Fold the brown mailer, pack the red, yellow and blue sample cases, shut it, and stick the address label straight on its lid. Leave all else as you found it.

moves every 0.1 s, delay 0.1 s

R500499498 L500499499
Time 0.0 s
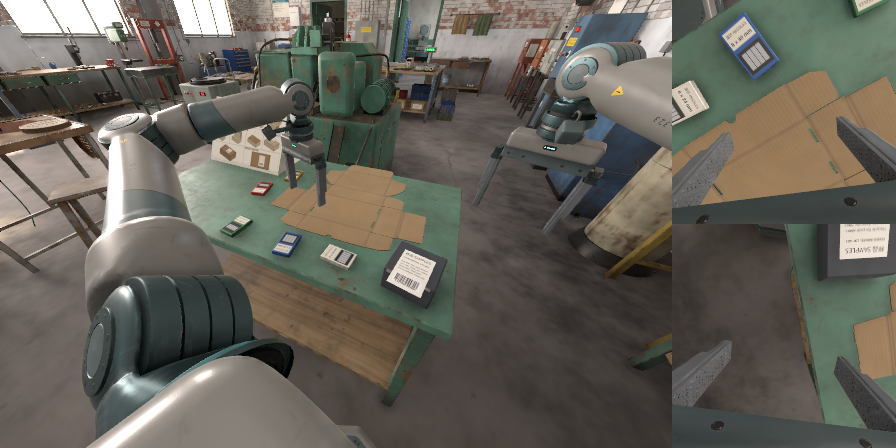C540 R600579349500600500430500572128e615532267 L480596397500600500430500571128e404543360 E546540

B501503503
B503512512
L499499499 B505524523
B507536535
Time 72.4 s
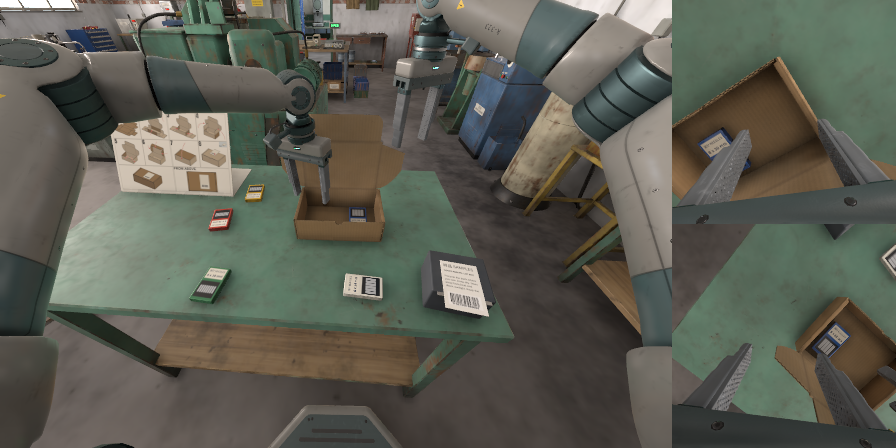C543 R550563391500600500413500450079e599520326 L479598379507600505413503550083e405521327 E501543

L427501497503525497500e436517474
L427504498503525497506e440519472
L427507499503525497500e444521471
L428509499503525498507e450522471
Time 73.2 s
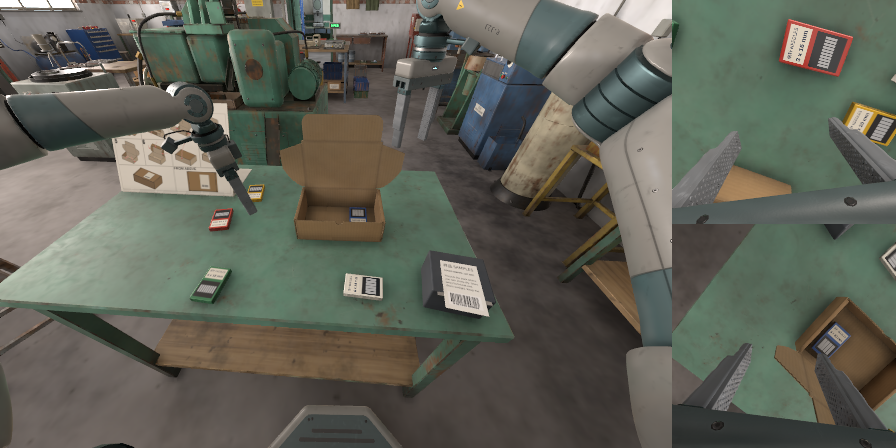C543 R550563391500600500413500450079e600520326 L435602378516599506451503587109e372532310 E501543

L429512500503525498500e471519473
L433512500503524498500
L451508500503518498500
L473504499
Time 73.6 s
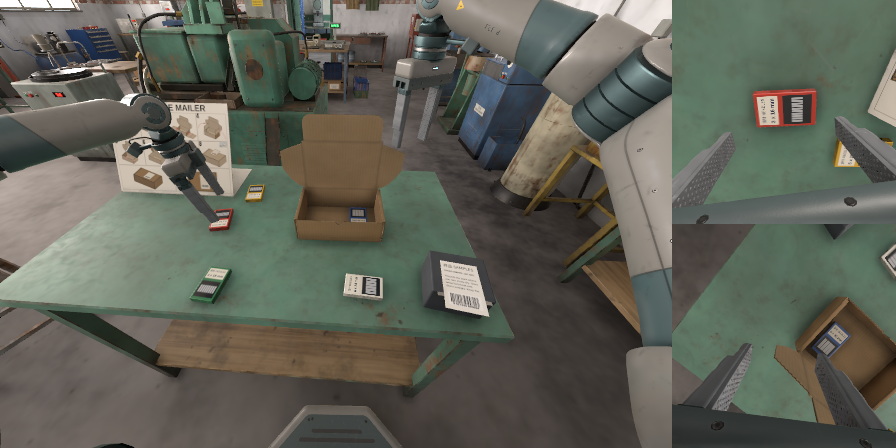C543 R550563391501600500413500450079e600520326 L413607379521598504477501597124e362539300 E501543

hold
hold
L501498500500500501500
hold
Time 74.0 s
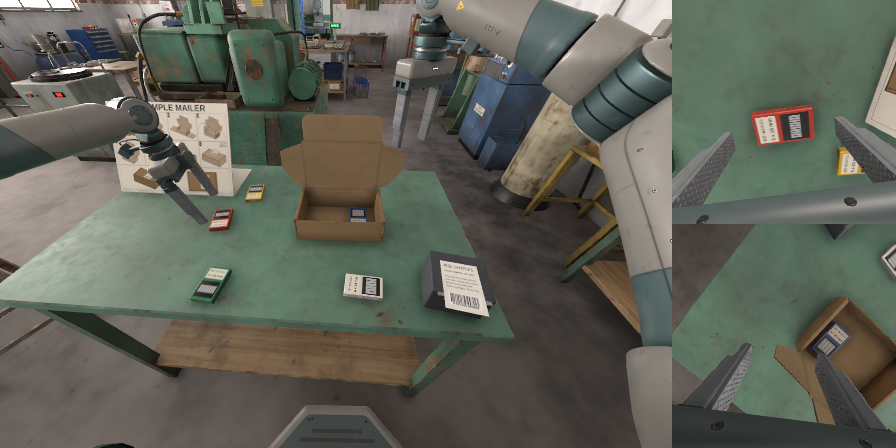C543 R550563391501600500413500450079e600520326 L408607379521598504482500598124e359541298 E501543

hold
L501499499
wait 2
L503499499
hold
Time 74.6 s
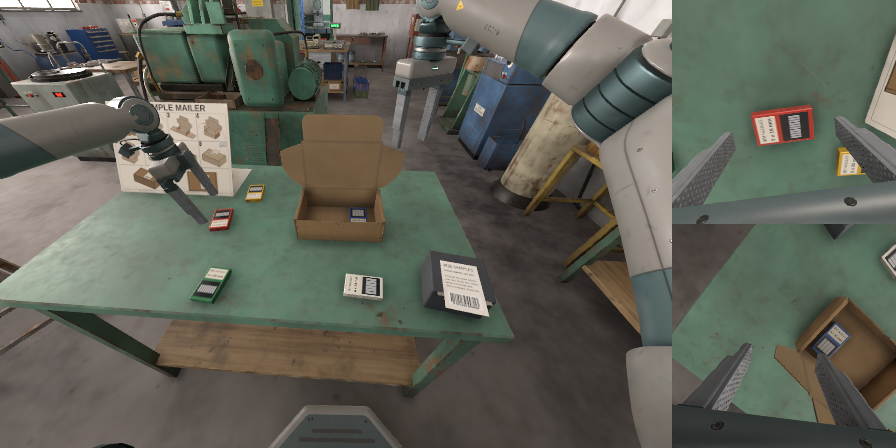C543 R550563391501600500413500450079e600520326 L408607379521598504482500598124e360540298 E501543

hold
L502498499
hold
hold
L506515499
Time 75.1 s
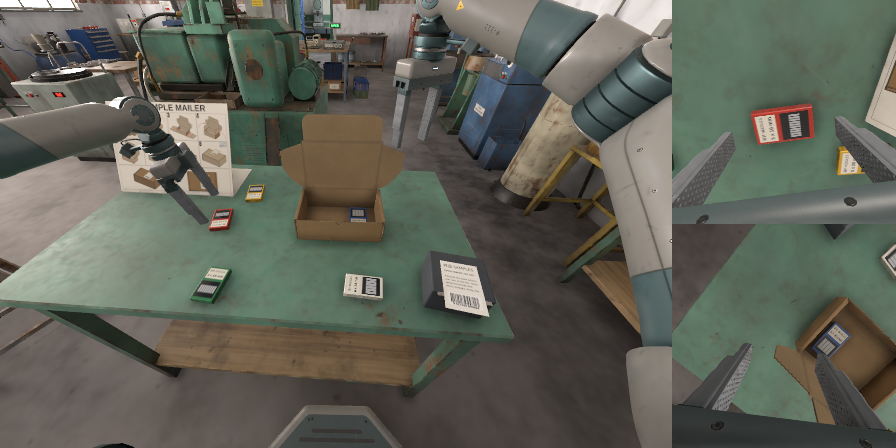C543 R550563391501600500413500450079e600520326 L409607379521598504482500598124e360540298 E501543

L510531499500501500493
L512540499
L510535499e505512508
L506522499e504507506
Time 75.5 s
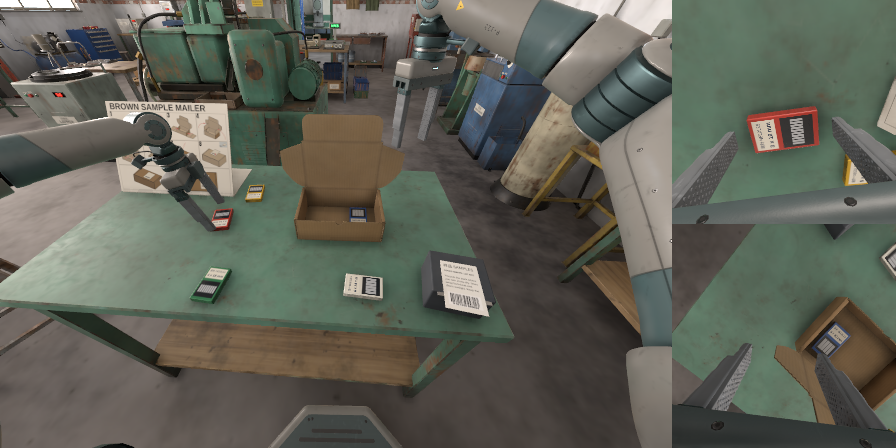C543 R550563391501600500413500450079e600520326 L411617379521598503483500599117e360544299 E501543

hold
hold
L501499499500500500497
hold
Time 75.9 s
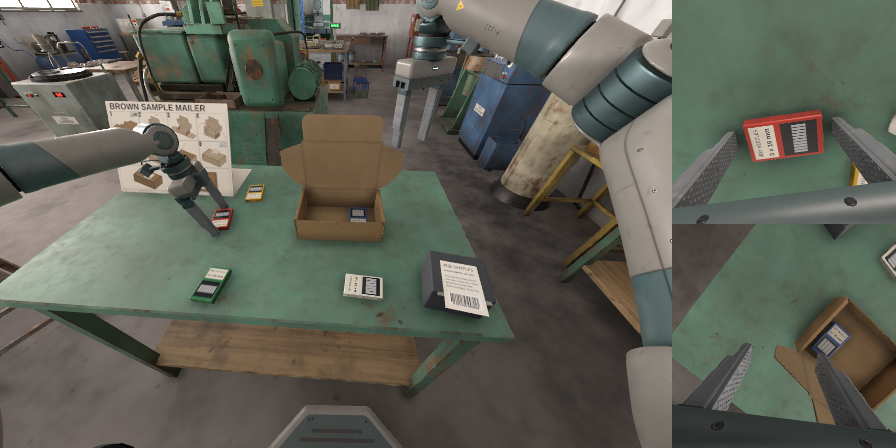C543 R550563391501600500413500450079e600520326 L412621379521598504483500599117e361545300 E501543

L501499499500500500477
hold
hold
hold
L501499499500500500492
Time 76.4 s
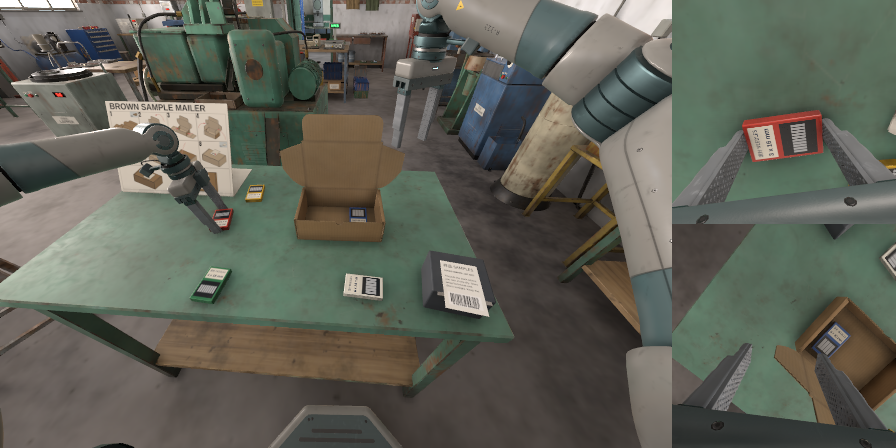C543 R550563391501600500413500450079e600520326 L412621379521598504483500599091e361545300 E501543

hold
L500495499
L497479498
L493462498
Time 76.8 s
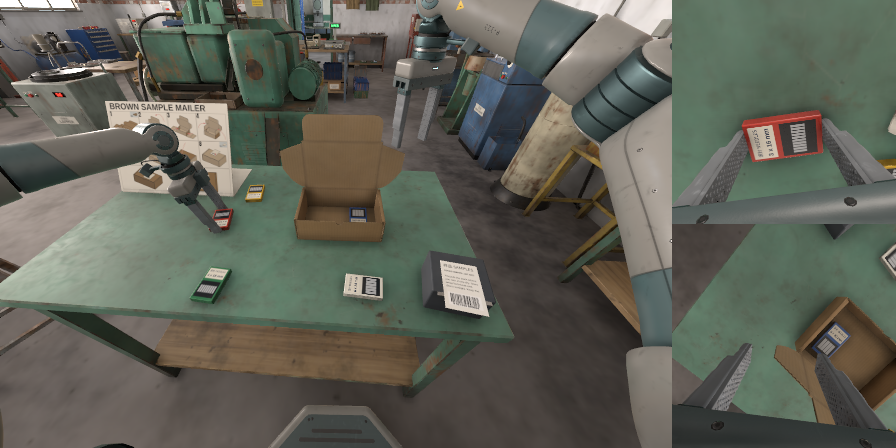C543 R550563391501600500413500450079e600520326 L412621379521598504483500599089e361545300 E501543

L493463498
L496476498
hold
hold
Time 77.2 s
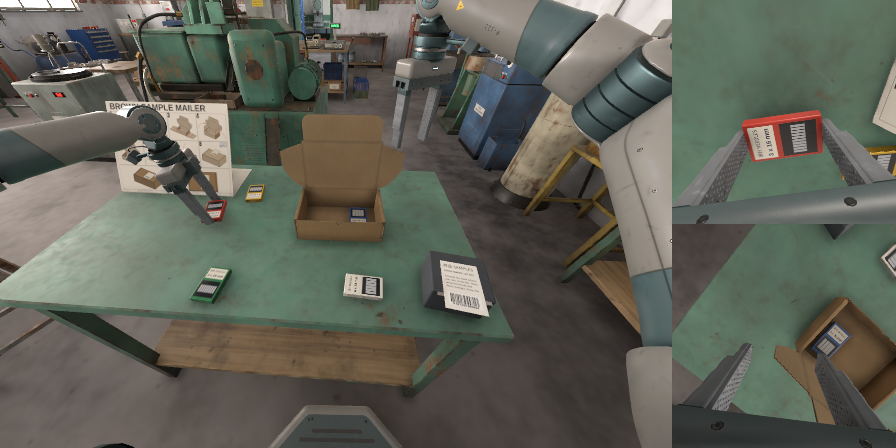C543 R550563391501600500413500450079e600520326 L410611379521598504483500599089e360542299 E501543

hold
hold
L519494499500492501500
L536489501500484501500e512490512
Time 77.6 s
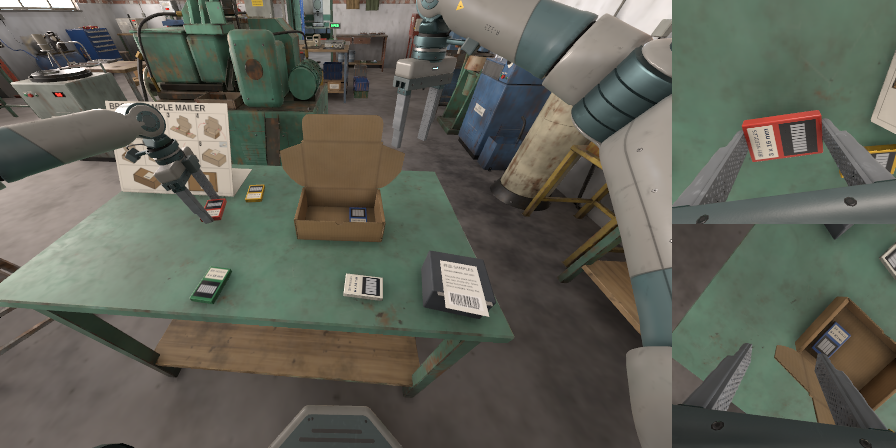C543 R550563391501600500413500450079e600520326 L410611379521598503483500599089e360542299 E501543

L551485502500478501500e518485518
L556484503500476500500e520484519
L557483502501475500500e523483521
L556484502501475499500e525484522
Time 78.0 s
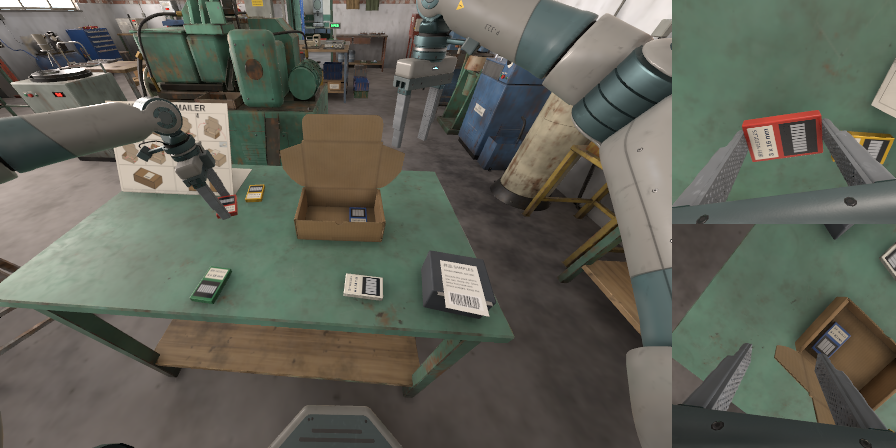C543 R550563391501600500413500450079e600520326 L425607380519598508460500592089e366537304 E501543

L556483502500474499500e528483523
L556483502500474499500e532482525
L557483502500475500500e536481526
L557484502500475500500e539481526
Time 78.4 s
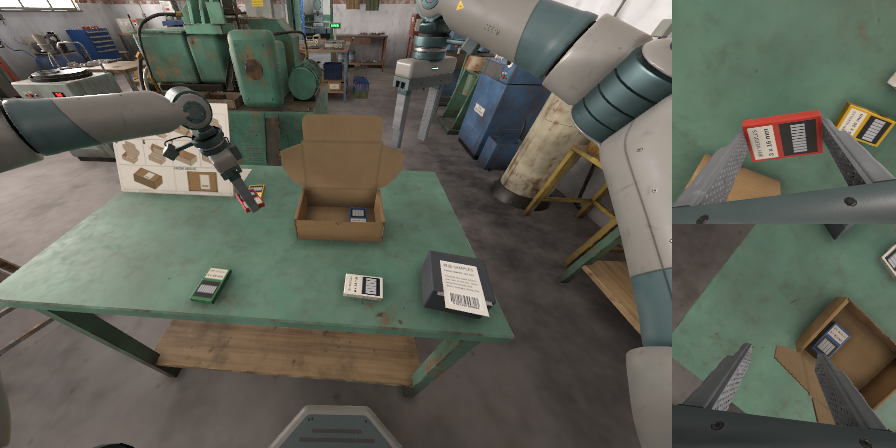C543 R550563391501600500413500450079e600520326 L443602381516598514436500576089e375530311 E501543

L557485503500475500500e542481526
L557487503500475499500e545483526
L556489504501475499500e549483526
L556492505501475500500e552485525
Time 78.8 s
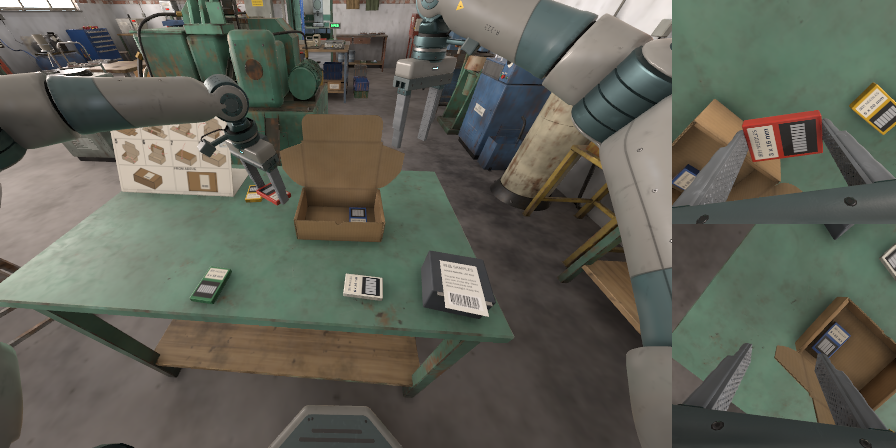C543 R550563391501600500413500450079e599520326 L459598382512598517419500558089e385525318 E501543

L557494506501474500500e556487525
L557497507500474500500e560490524
L557500508500475499500e562494523
L555504508501476499500e562496520
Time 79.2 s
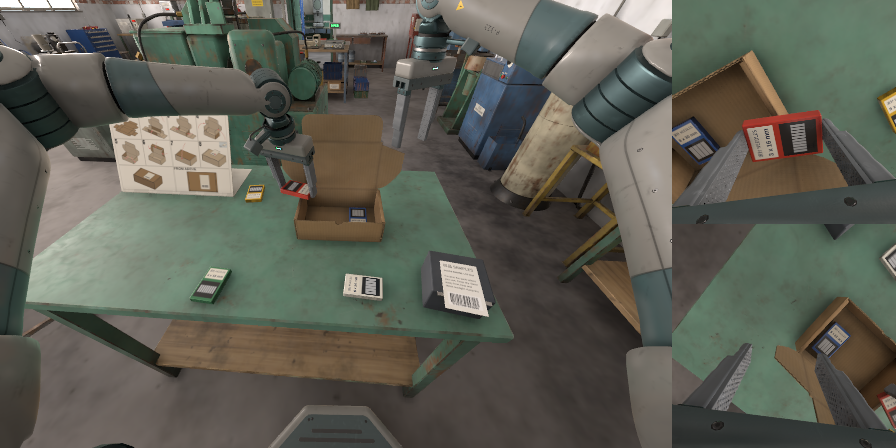C543 R550563391501600500413500450079e599520326 L478596384506598520405500532089e402520325 E501543

L547518507501479500500
L535534505501484500500
L521551502
L510558500501496499500
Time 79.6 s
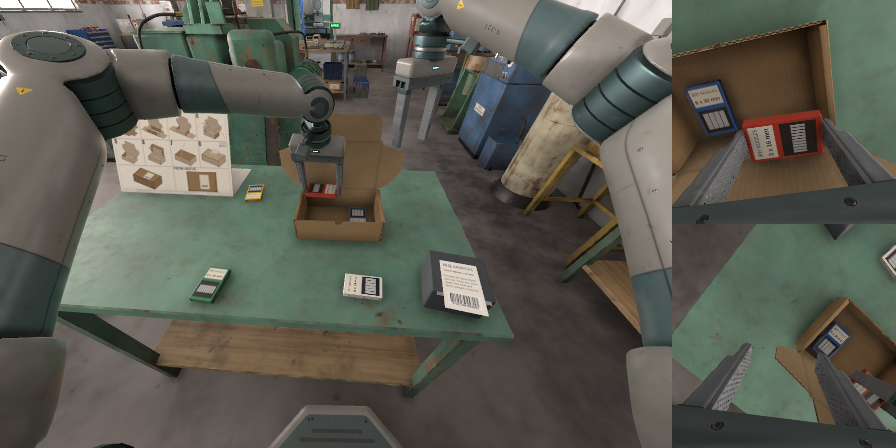C543 R550563391500600500413500450079e599520326 L494602387501598521400499507089e422522333 E501543

L502551499e507528510
L500537499
L500519499
L500509498500500500510
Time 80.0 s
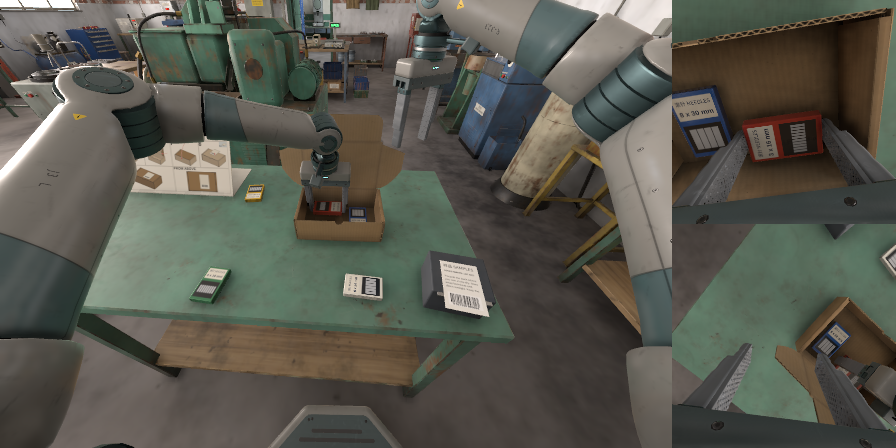C543 R550563390500600500413500450079e599520326 L496617387501598521400500504089e423529334 E501543

L500502499500499500508
L499500499
hold
hold
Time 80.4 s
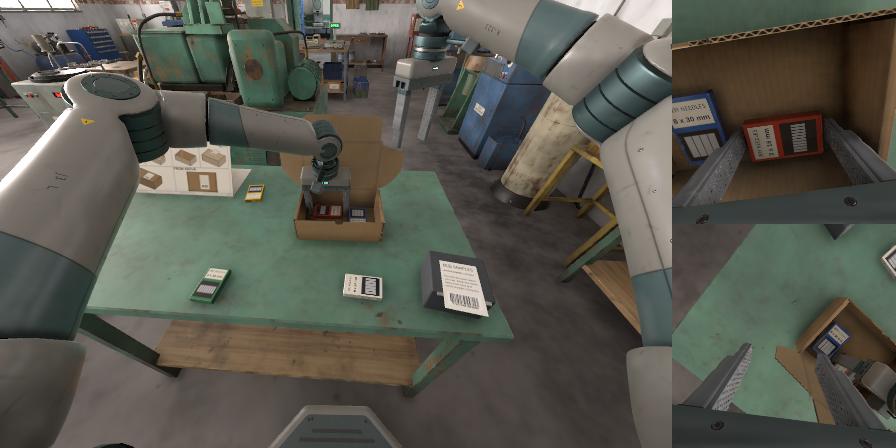C543 R550563390500600500413500450079e599520326 L496620387501598521400500504097e423530335 E501543

hold
hold
hold
L498499499
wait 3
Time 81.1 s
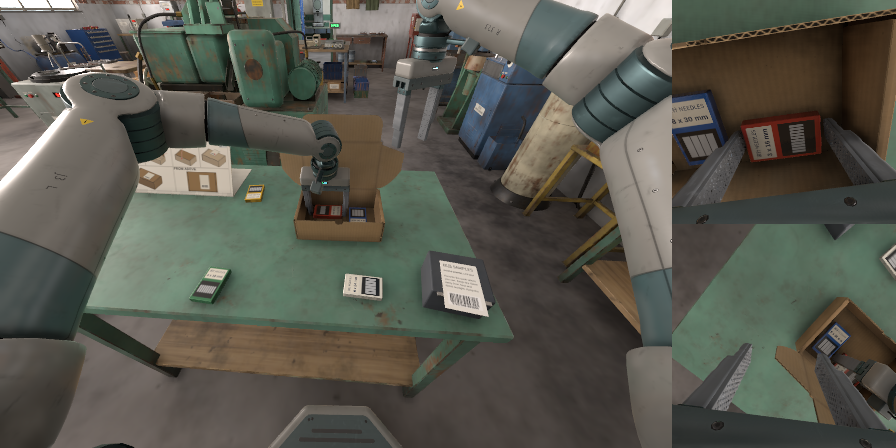C543 R550563390500600500413500450079e599520326 L496620387501598521400500504097e423530335 E501543

hold
L499477500
L499455499500501500500
L495438498500503500500e495471491
L489438495499506501500e490471489
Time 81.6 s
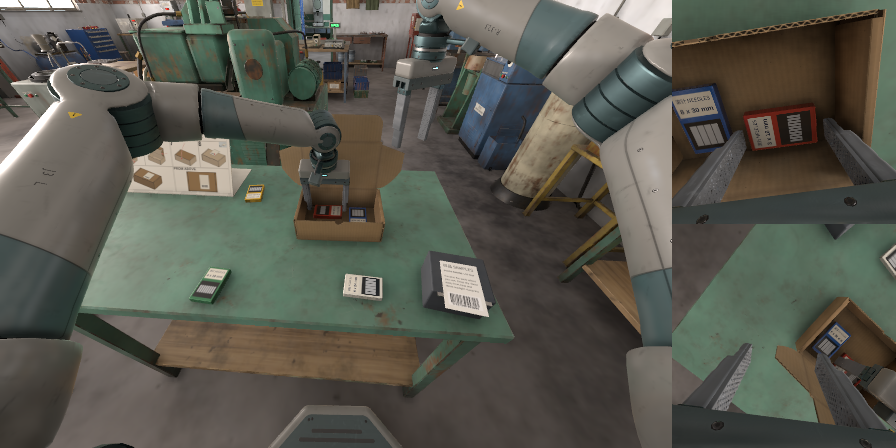C543 R550563390500600500413500450079e599520326 L495610387501598521400500505097e421525333 E501543

L477452492498512502500e478478487
L465469489498517502503
L456482486497521502500
L453487486497523502500
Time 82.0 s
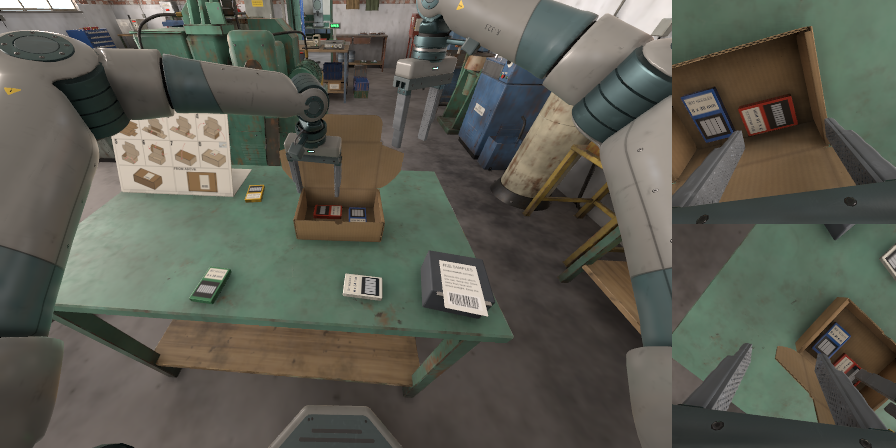C543 R550563391500600500413500450079e599520326 L488597385502598520402498518100e416519330 E501543

L453490489497524503500
L454492493497525503505e464506487
L456495499497524503500e470508489
L457498504497524503503e476510492
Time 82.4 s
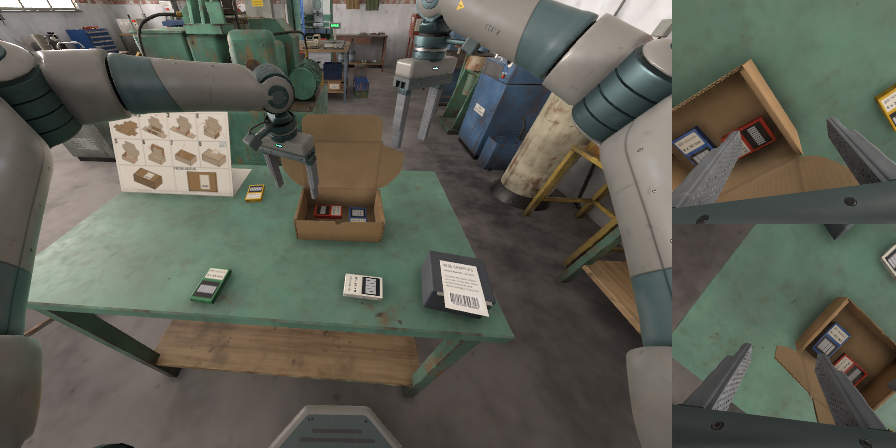C543 R550563391500600500413500450079e599520326 L473594382504599516410497544105e401520325 E501543

L459503512497524503500e482514496
L461506518497524503500e489516500
L462509524497524503500e495518504
L464511529497524503505e501519507
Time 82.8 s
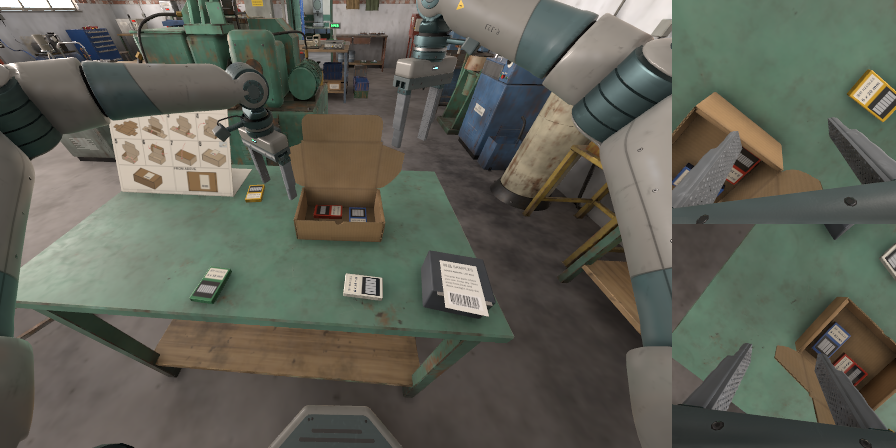C543 R550563391500600500413500450079e600520326 L458596387505599510428496569108e393524322 E501543

L465513531497524503500e505518508
L465514532498524503500e508520510
L465513532498524503500e512518511
L465513533498524503505
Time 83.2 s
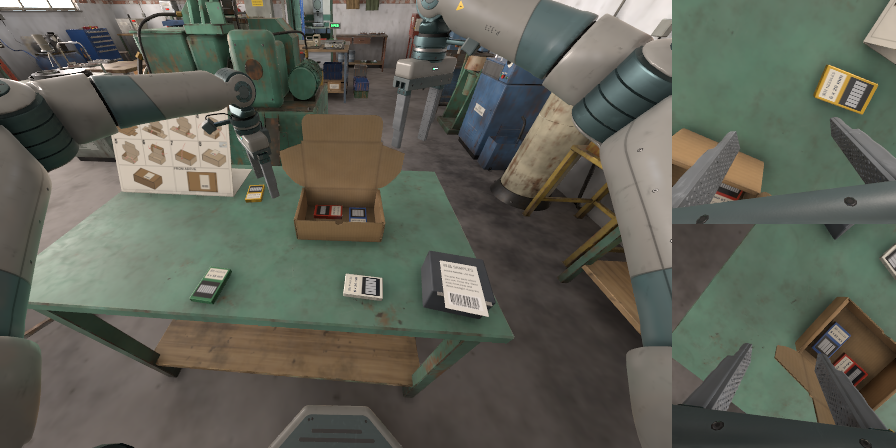C543 R550563391501600500413500450079e600520326 L448600396505600506446498584113e393529324 E501543

L465513533498524503500
L465513533498525504506
L466513533499525504500
L467512531499523503500
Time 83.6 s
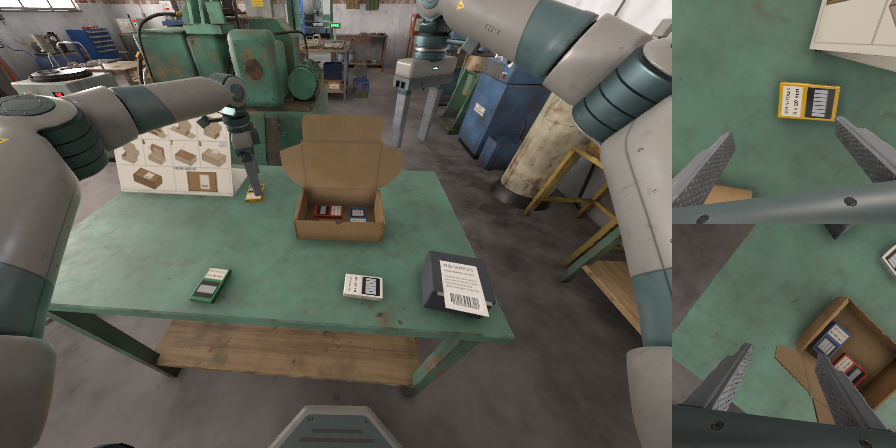C543 R550563390501600500413500450079e600520326 L435605409502600501475500597124e400536329 E501543

L477509522499516502500
L487505512500509502500
hold
hold
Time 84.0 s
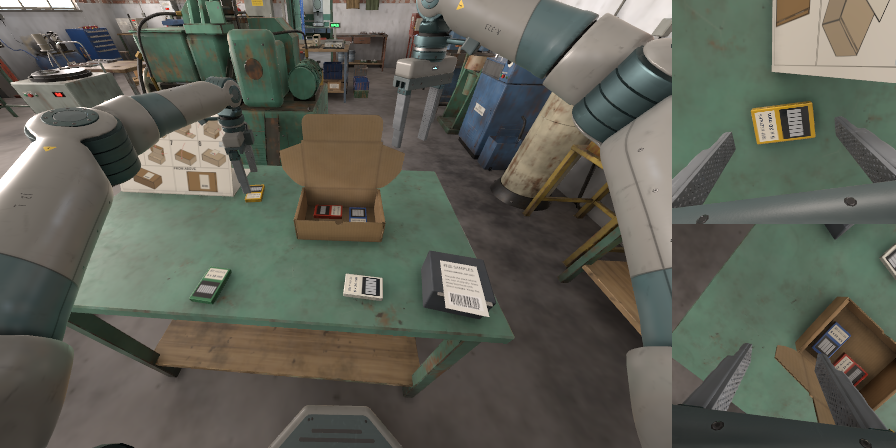C543 R550563390501600500413500450079e600520325 L429608415501600500489500599124e406540332 E501543

hold
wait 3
L501498498
hold
hold
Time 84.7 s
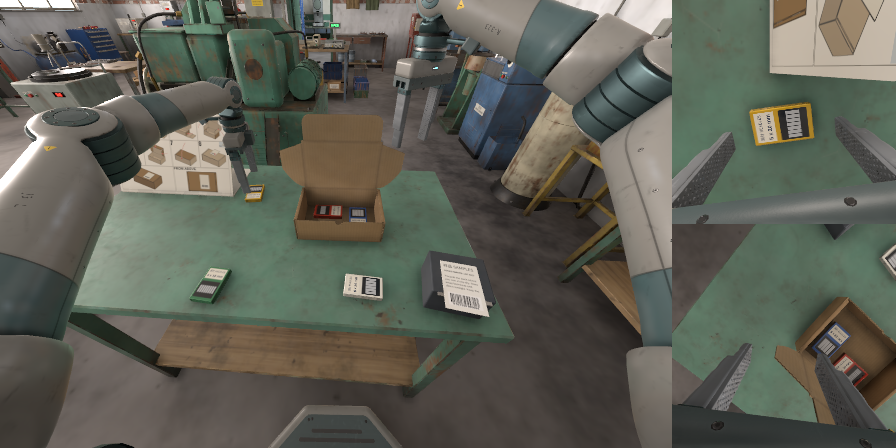C543 R550563390500600500413500450079e600520326 L429607415500600500489500599124e406540332 E501543

hold
L502516497
L503532496500501500493
L502541496e501522503
L501536497
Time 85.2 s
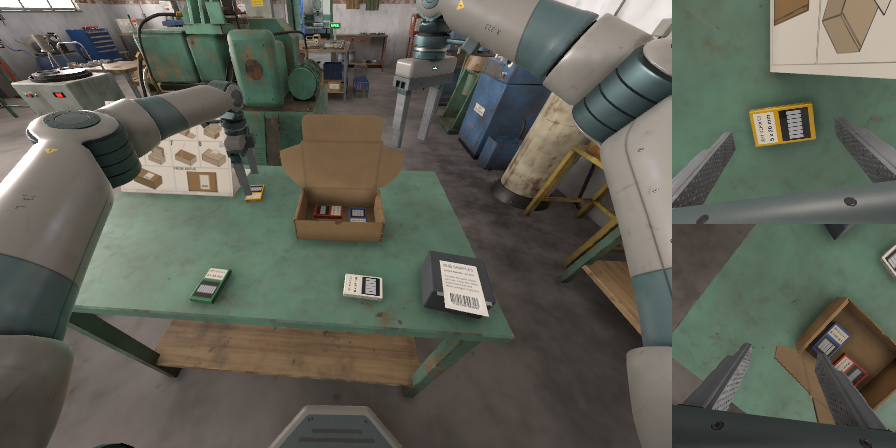C543 R550563390500600500413500450079e599520326 L430613414500600500490500599117e405544332 E501543

L500522498
L501511498
hold
L500500498500500500497
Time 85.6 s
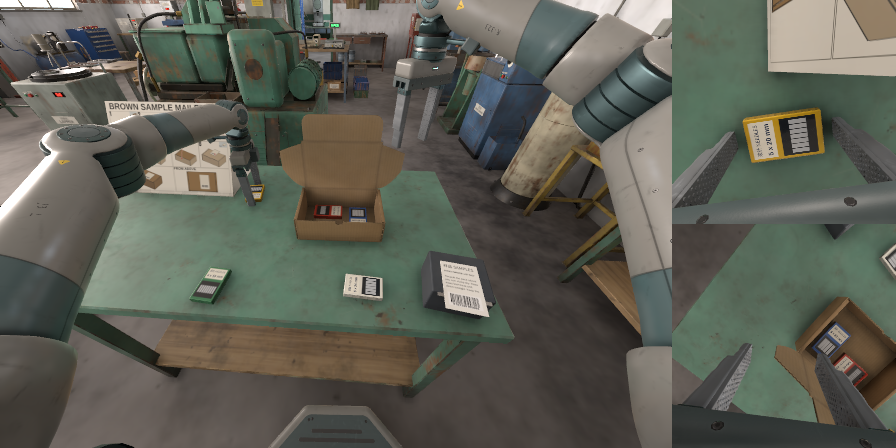C543 R550563390501600500413500450079e600520326 L430621414500600500490500600117e405546332 E501543

hold
L500499498500500500475
hold
hold
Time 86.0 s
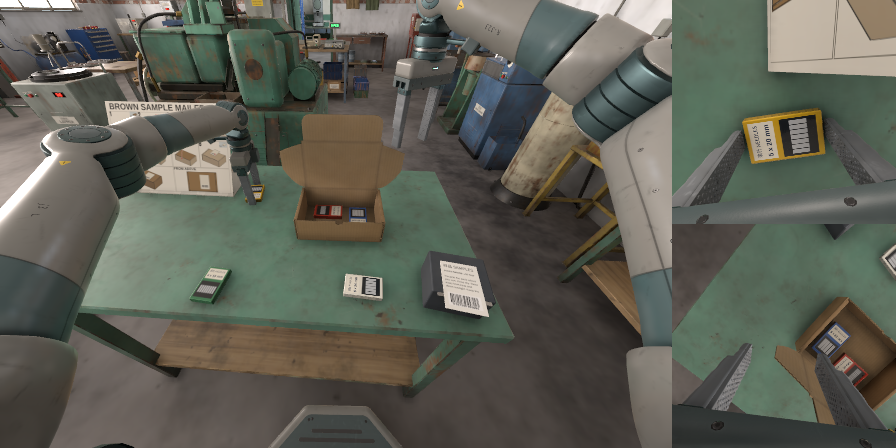C543 R550563390500600500413500450079e600520326 L430621414500600500490500600090e405546332 E501543

hold
L500498499500500500493
hold
L500495499
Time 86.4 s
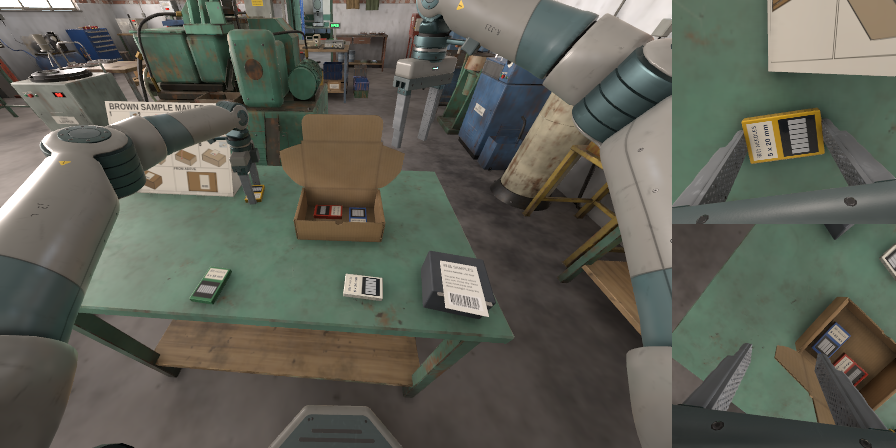C543 R550563390501600500413500450079e600520326 L430621414500600500490500600089e405546332 E501543

L501478499
L501462499500500500494
L501462499
hold
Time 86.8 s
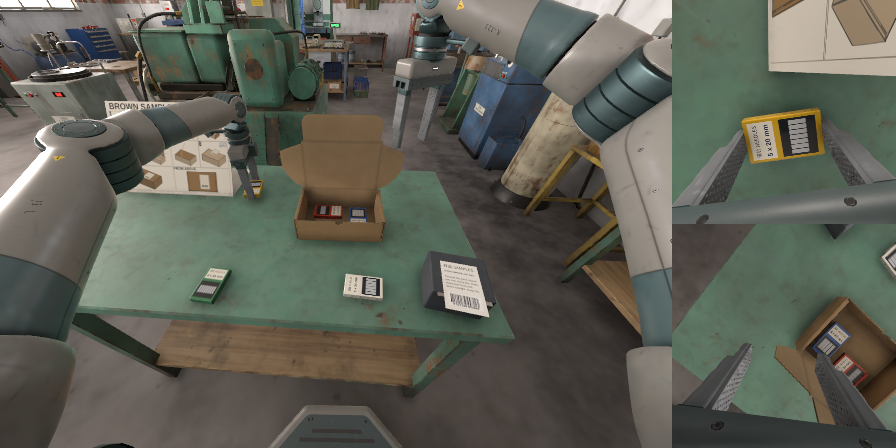C543 R550563390501600500413500450079e600520326 L430613414500600500490500600089e405542332 E501543

L500491498
hold
hold
hold
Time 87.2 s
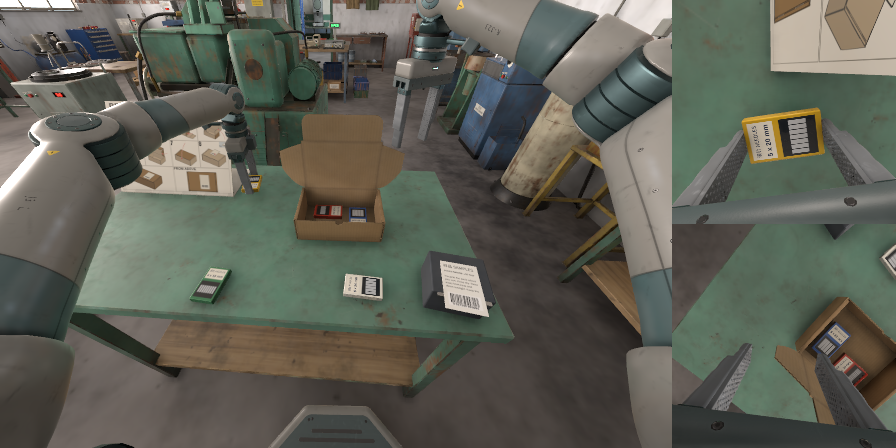C543 R550563390501600500413500450079e600520326 L430611414500600500490500600089e406541332 E501543

L511493487501492500500
L520489476501484500500e485488492
L528485466501478500500e482483491
L531483463500477500500e486481490
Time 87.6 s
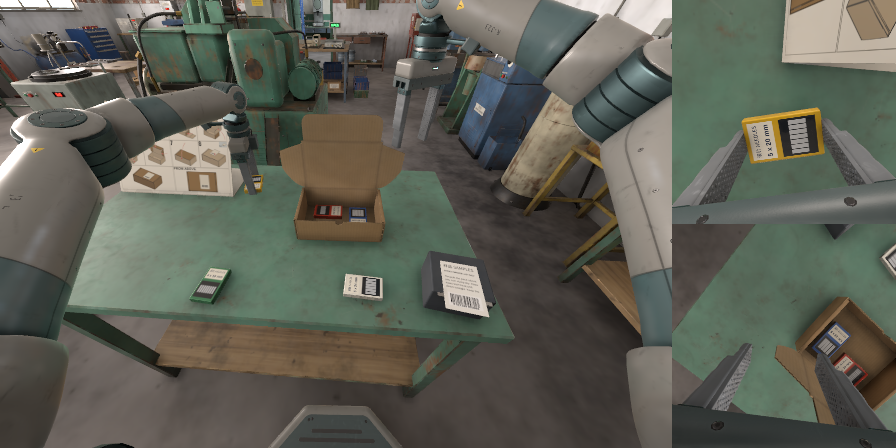C543 R550563390500600500413500450079e600520325 L433609410500600501480499598089e403540330 E501543

L532483462499476499500e490483492
L533483463499476499500e494484494
L532484462499475499500e495485494
L532484463499475499500e498484495
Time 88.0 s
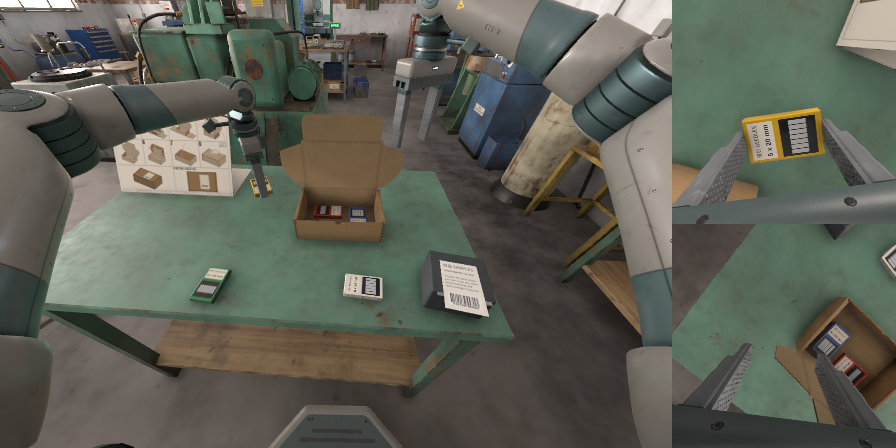C543 R550563390500600500413500450079e599520326 L445603397500600501452499588089e397531326 E501543

L532484463499475500500
L533484464499476500500
L534486466499476500500
L536488469499476499500
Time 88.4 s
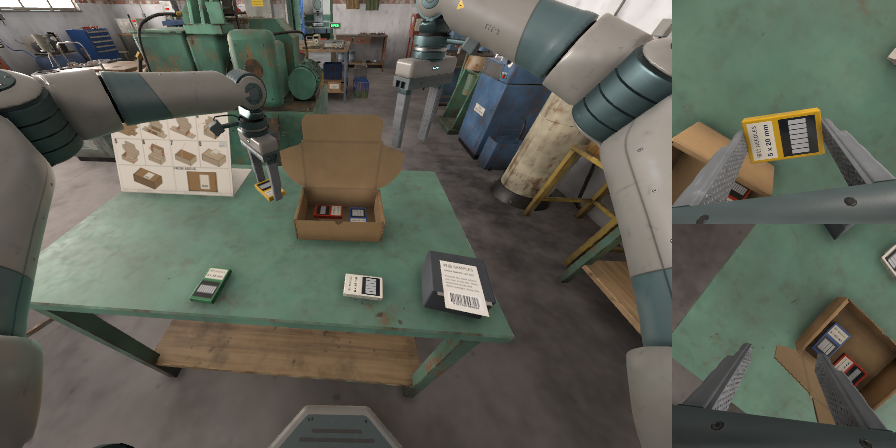C543 R550563390500600500413500450079e599520326 L454599387500600501432499573089e396527325 E501543

L539490473499476499500
L541492476500476499500
L543495480500475500500e527488508
L545497483500475500500e531489509
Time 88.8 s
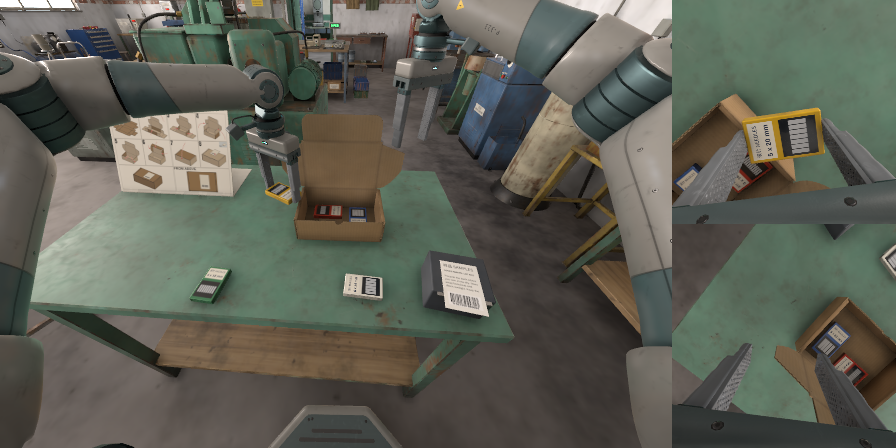C543 R550563391501600500413500450079e599520326 L469596378500600501413500549089e401522326 E501543

L547499486500475500500e536490511
L548501489500476500500e538494511
L549502490500476500500e540495511
L547505490500477499500e539498511
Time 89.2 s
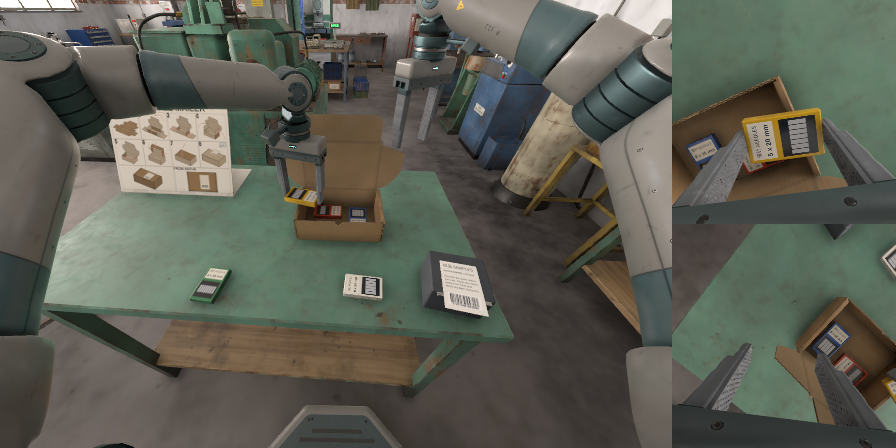C543 R550563391501600500413500450079e599520326 L482596375499600501404499527089e410519328 E501543

L539519492500481499500e533508512
L528536493500486499500e524517512
L515552496e515528513
L506557498e509531512
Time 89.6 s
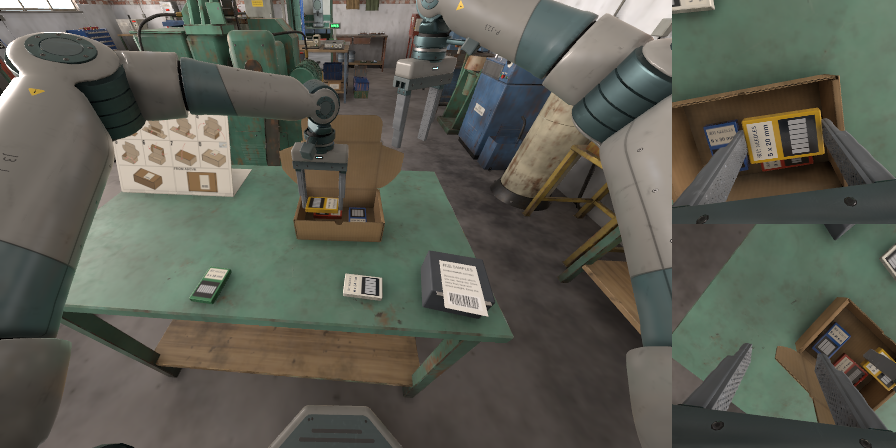C543 R550563391500600500413500450079e599520326 L494604373499600500400499506089e421519331 E501543

L502549498
L500535498
L500519498501500500500
L499508499501500500510
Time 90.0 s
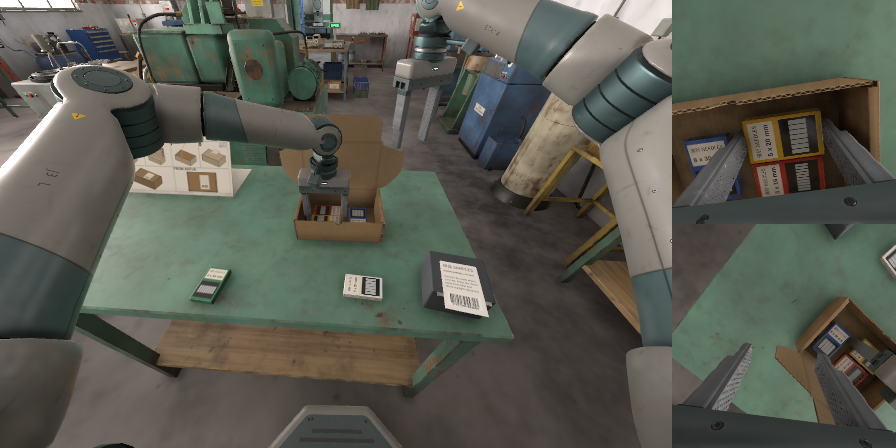C543 R550563390500600500413500450079e599520326 L495619372500600500400500504089e423528334 E501543

L500502499500500500508
L499499500500500500500
hold
hold
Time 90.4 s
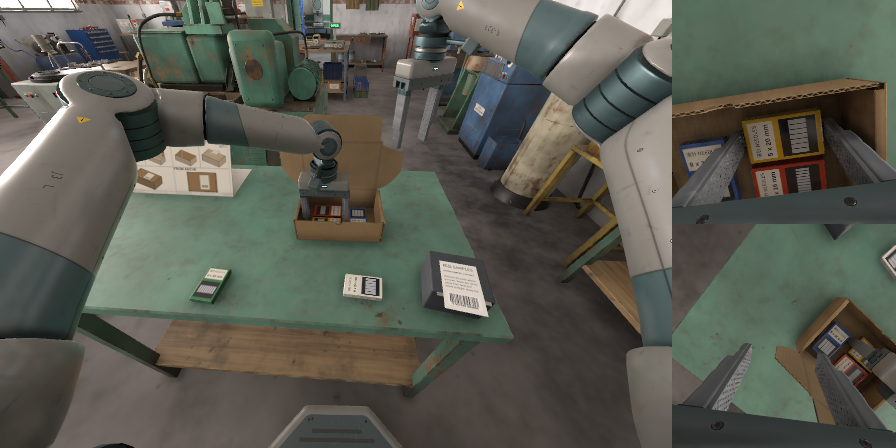C543 R550563391500600500413500450079e599520326 L495621372500600500400500504097e423529335 E501543

L500499499
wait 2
L500476499
L499452499
L495433501500503500500e495468489
L489430501500506500497e492467487
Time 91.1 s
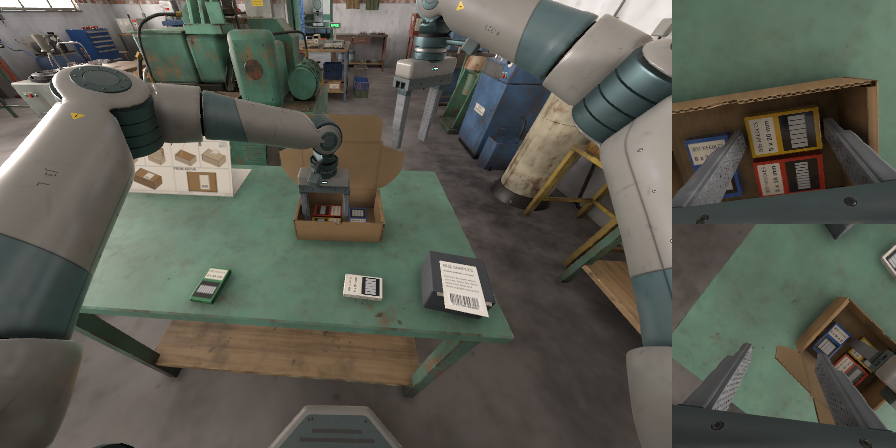C543 R550563390500600500413500450079e599520325 L495615372500600500400500504097e422526334 E501543

L478435504500513500500
L468442506500519500495
L460448509500523500500
L458451511500525500492
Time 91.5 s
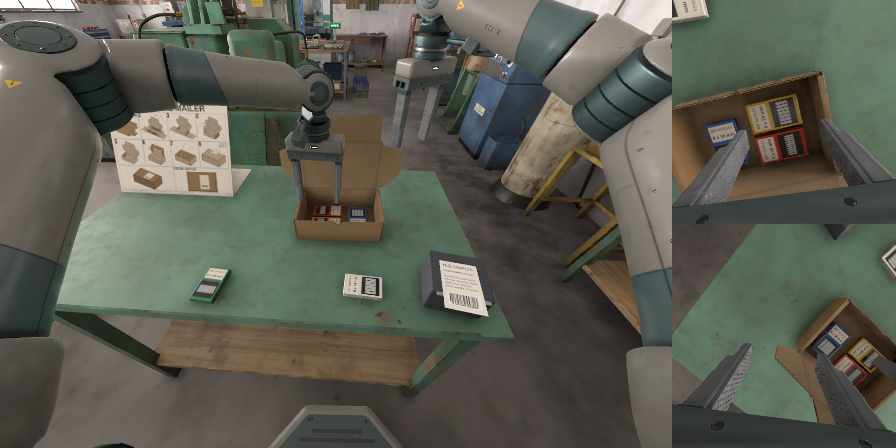C543 R550563391500600500413500450079e599520326 L488591374500600501402500519089e415515328 E501543

L459453514500526500500e481490490
L460454519500526501493
L462457526500526501500
L464461533500526501483
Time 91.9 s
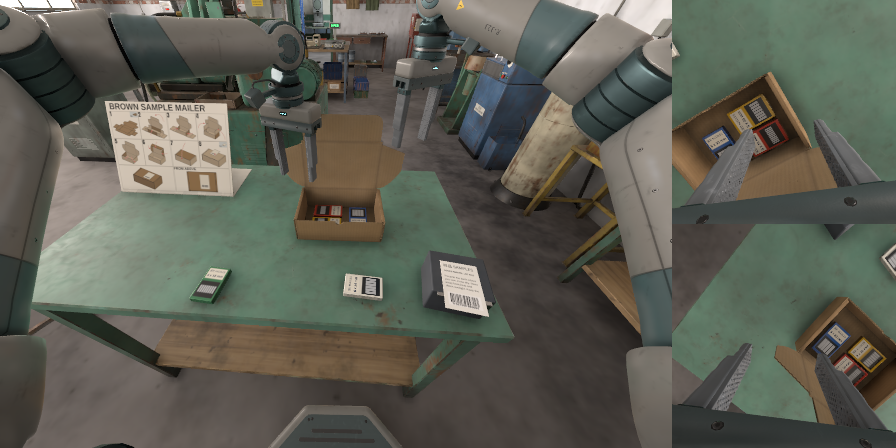C543 R550563391500600500413500450079e599520326 L475576380501600501412500547074e409512325 E501543

L466464539500526501500
L468467540500525501500
L477477529500518501500
L488487516
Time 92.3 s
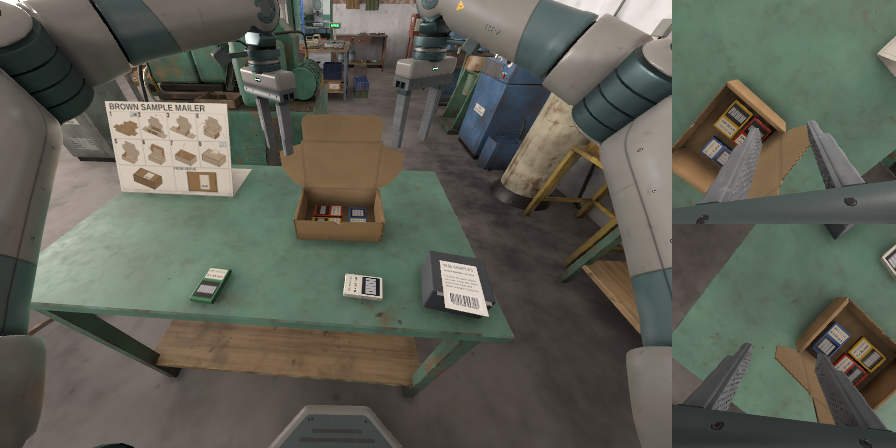C543 R550563391501600500413500450079e599520326 L465566390501600500426500568057e411512325 E501543

hold
L499498500
hold
hold
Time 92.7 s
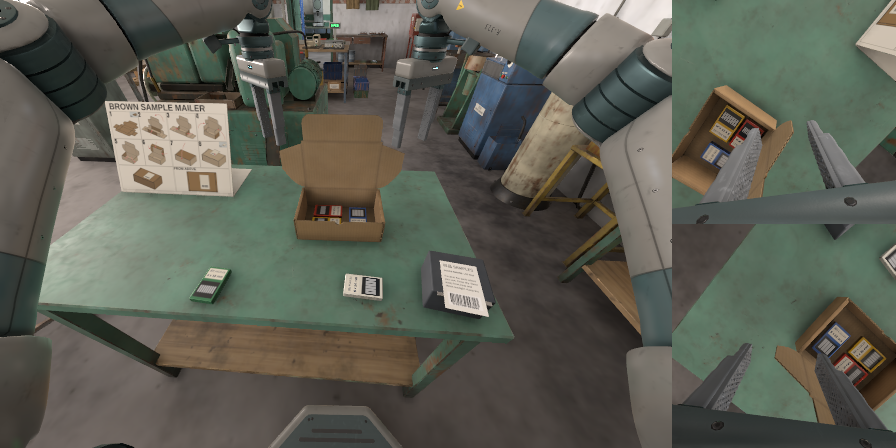C543 R550563390500600500413500450079e599520326 L462563395500600500432500574057e413512326 E501543

hold
R487503507499499500500 L514503506499500500500
R475507515498498500500 L526508512e537507513
R472517517 L529518513498500500500e538512514
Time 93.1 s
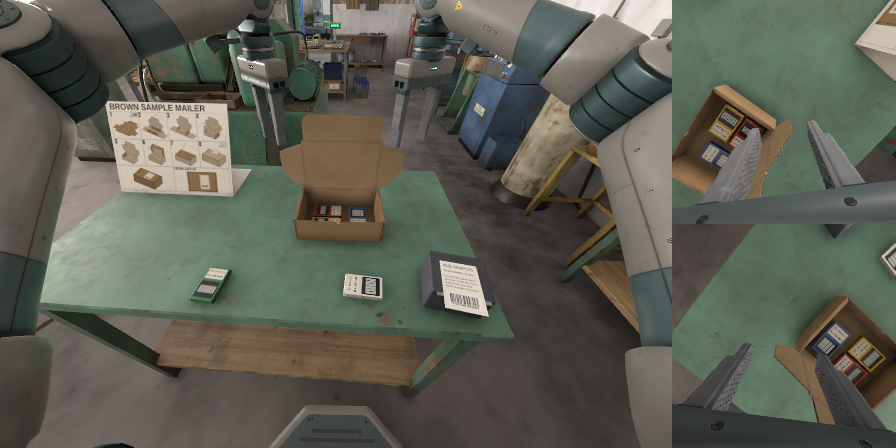C543 R547564393500600499414500449079e595521328 L465564397500600499432501574057e417513328 E501543

R479526513 L520527510e523515511
R489533505500500500500 L510533503e507518509
R495533500 L504532499e498518507
R499524498 L501523498e497514504
